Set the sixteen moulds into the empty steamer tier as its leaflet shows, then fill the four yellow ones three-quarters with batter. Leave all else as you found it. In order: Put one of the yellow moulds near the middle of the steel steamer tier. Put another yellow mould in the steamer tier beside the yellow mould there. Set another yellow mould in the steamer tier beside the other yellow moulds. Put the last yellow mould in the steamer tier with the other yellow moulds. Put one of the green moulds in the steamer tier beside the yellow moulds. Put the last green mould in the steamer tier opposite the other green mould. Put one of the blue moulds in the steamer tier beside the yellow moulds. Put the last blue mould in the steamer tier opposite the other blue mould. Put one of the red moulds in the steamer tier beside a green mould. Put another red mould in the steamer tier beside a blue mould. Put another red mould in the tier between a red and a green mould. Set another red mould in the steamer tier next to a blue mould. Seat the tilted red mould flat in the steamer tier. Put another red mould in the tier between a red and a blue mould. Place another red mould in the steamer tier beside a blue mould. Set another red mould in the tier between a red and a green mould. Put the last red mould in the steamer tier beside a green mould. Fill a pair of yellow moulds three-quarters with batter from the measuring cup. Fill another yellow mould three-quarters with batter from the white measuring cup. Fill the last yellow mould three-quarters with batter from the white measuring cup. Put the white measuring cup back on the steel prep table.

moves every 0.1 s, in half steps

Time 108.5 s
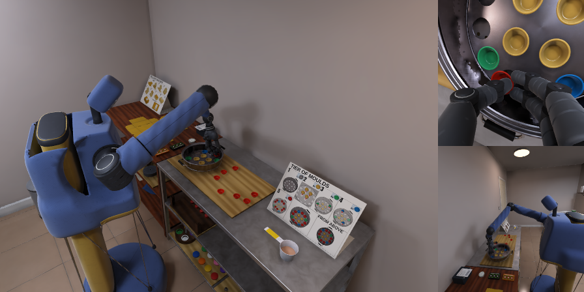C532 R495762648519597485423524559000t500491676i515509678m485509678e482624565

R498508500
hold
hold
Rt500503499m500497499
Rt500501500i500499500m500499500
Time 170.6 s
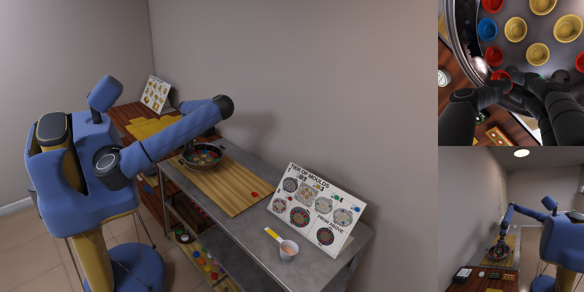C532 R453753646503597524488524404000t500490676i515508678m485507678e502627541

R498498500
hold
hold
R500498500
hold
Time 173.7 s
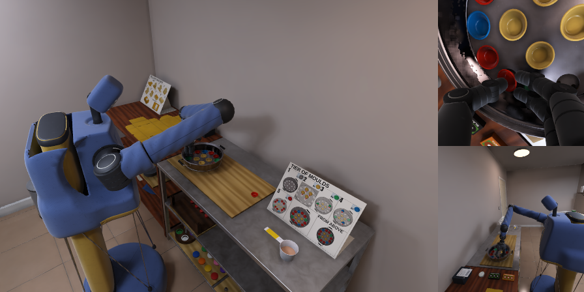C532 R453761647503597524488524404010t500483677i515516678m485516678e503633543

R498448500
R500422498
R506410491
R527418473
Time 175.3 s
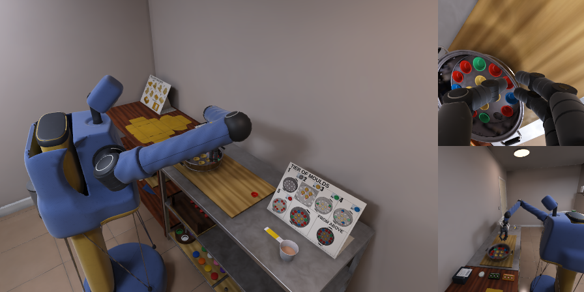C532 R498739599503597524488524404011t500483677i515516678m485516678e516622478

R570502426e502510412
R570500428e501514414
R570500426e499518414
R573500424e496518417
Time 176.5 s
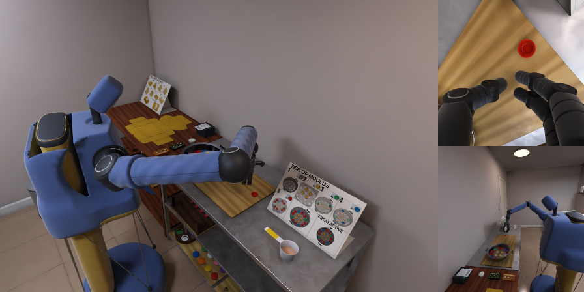C532 R545744549503597524488524404011t500483677i515516678m485516678e511631429

R546542453e501532469
R527542471e504528484
R511536486e506524493
R501520496e505516497
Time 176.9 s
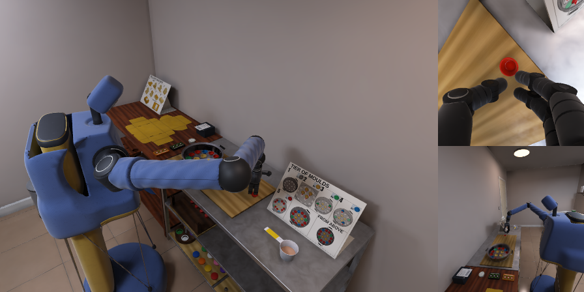C532 R553753542502597524488524404011t500483677i515516678m485516678e512637425

Re502506498
hold
hold
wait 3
R497496503
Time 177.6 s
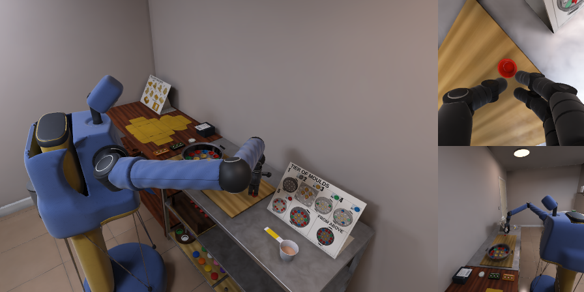C532 R553754542503597524488524404011t500483677i515516678m485516678e512637425

hold
hold
hold
R508512500
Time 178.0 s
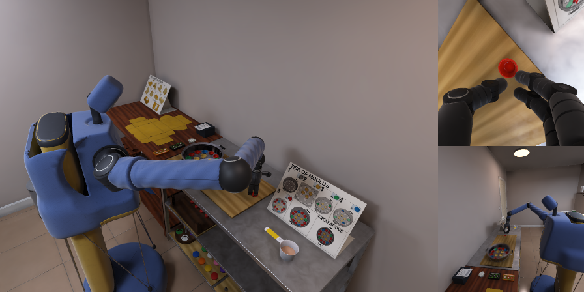C532 R553754542503597524488524404011t500483677i515516678m485516678e512637426

R518528500e512538501
R516540502e515554497
R508542500
R502534500
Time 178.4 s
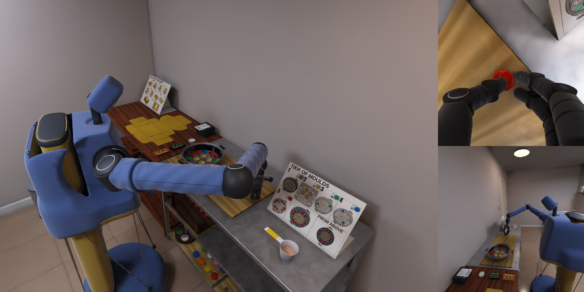C532 R557764542503597524488524404011t500483677i515516678m485516678e515645426

R498524502
R495512503
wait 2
R498500500i500501501
Rt500504500i500497501m500497501
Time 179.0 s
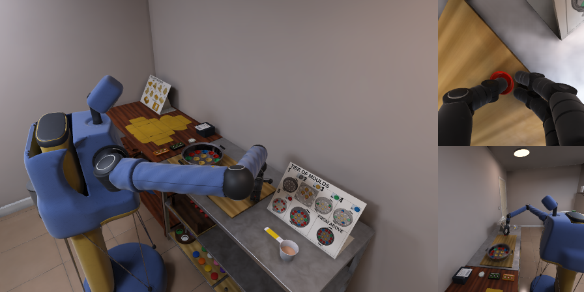C532 R556766542503597524488524404010t500483677i515515678m485515678e515647427

Rt500505500i500496501m500496501
Rt500505500i500496500m500496500
Rt500505500i500495500m500495500
R498494502t500502500i500499500m500498500
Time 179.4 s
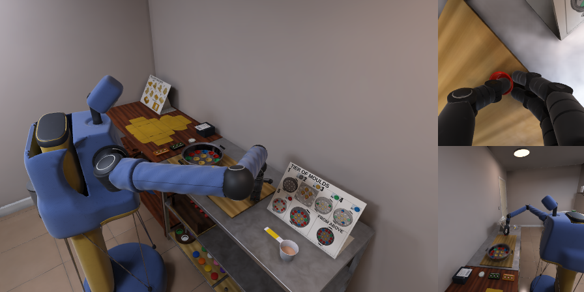C532 R556766542503597524488524404000t500488677i515510678m485510678e515647427

R498470502t500503499i500498499m500497499
R495442503t500504497i500497498m500497498
R490418506500496500500t500504498
R483408512500490500500i500497499m500497499e488458499
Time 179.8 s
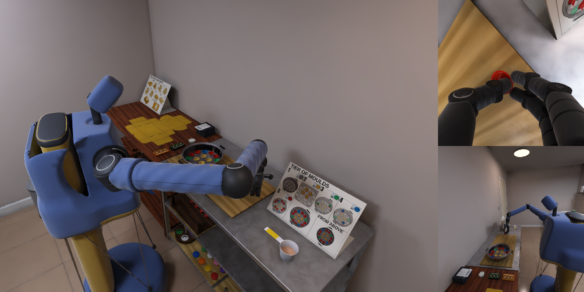C532 R556756543503597524489524404000t500490676i515508677m485508677e514642425

R463418528500484500500t500504499e491458510
R440434546500482500500e497464522
R425456557500480500500
R418470563500478500500
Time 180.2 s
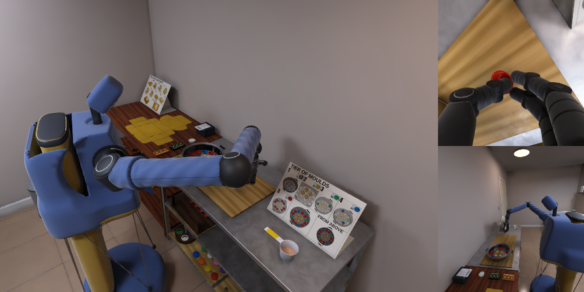C532 R545742552500597525501525403000t500490676i515509677m485508677e512634429

R415484565500476502500
R413490566500474502500e512486554
R414494564500474502500e511486558
R415494565500476500500e511490558
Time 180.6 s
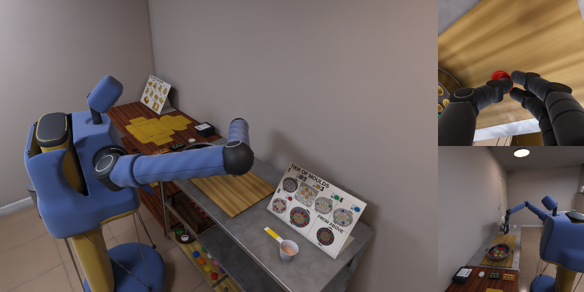C532 R527739566496597523519524405000t500490676i515509677m485508677e515630441

R414496564500474500500e511490560
R415494565502474500500e509488561
R416494565502474502500
R415494565500474502500
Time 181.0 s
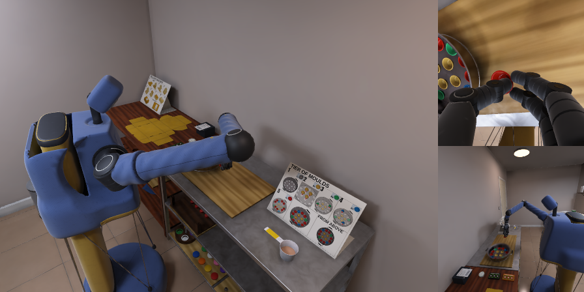C532 R508739580491597522537524410000t500490676i515509677m485508677e517626456

R415494565500472500500
R414496564502474500500e502490574
R414494564502474502500
R416494565500474502500
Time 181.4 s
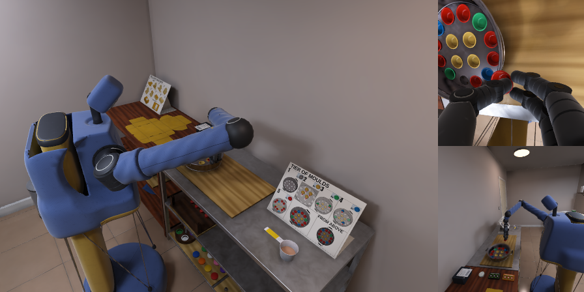C532 R490738594487597520555524420000t500490676i515509677m485508677e517623474

R415496565500476500500
R413496566502476500500e491494584
R414494564502478500500e487492585
R415494565500478500500e484494589
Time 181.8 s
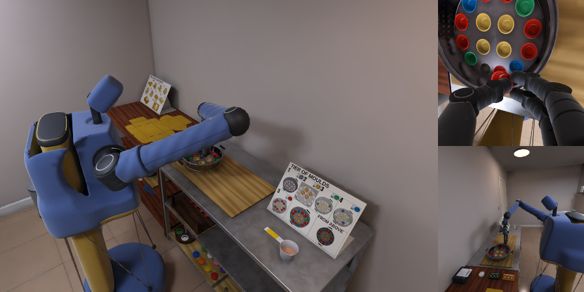C532 R472738608484597517568524431000t500490676i515509677m485508677e515620494

R415504565500480500500e486504587
R421518560502482500500e487514583
R443540544502488502500e495528567
R463560526500494502500
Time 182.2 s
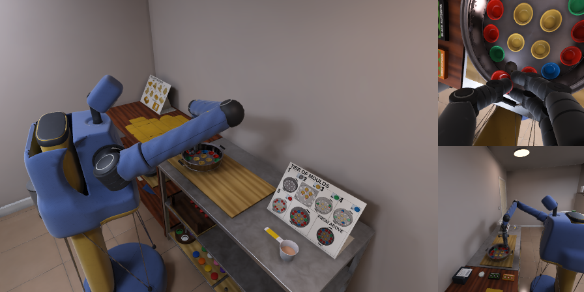C532 R456742621481597515577524440000t500490676i515509677m485508677e511622513

R484560509500498500500
R493544503
R498520500
hold
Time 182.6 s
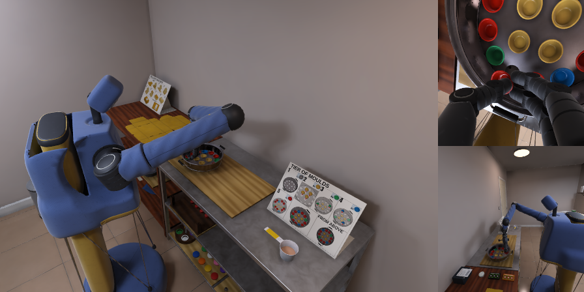C532 R454752622481597514577524441000t500490676i515509677m485508677e512628518

hold
R496512501
R496526501
R498532502
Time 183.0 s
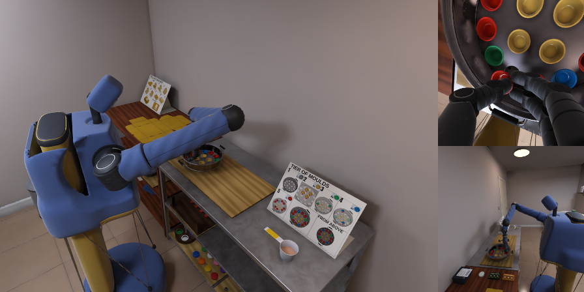C532 R454755622481597514577524441000t500490676i515509677m485508677e513631519

R498528502
R496522501
R496516501
R498508500
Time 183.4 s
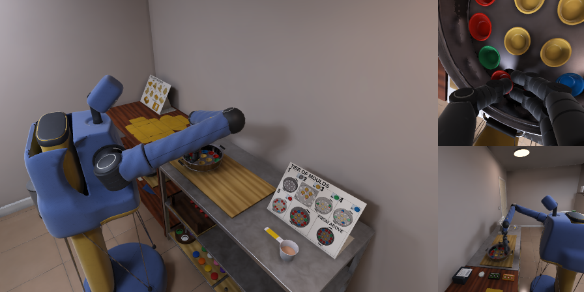C532 R454761623481597514577524441000t500490676i515509677m485508677e514634520

hold
hold
hold
Rt500502500i500498500m500499500
Rt500499500i500499500m500499500
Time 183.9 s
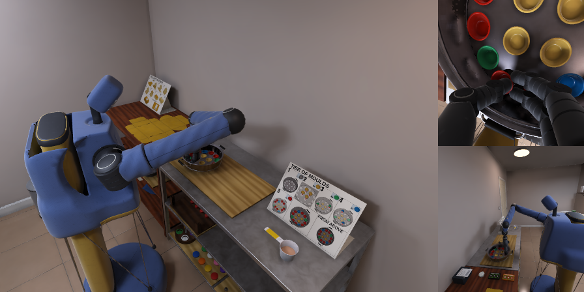C532 R454761622481597514577524441000t500490676i515509678m485509678e514635520

R498498502t500498500i500502500m500501500
Rt500497500i500503500m500503500
Rt500497500i500505500m500505500
Rt500495500i500505500m500505500
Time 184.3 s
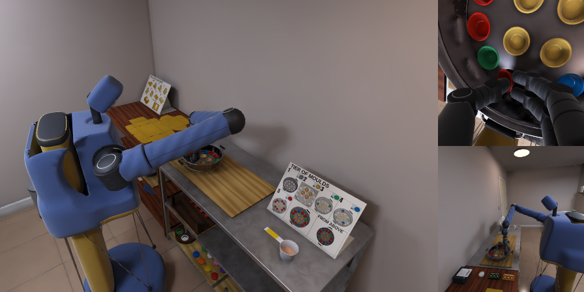C532 R454761622481597514577524441002t500487677i515511678m485511678e514635520

Rm500504500
Ri500503500m500503500
hold
Rt500499500
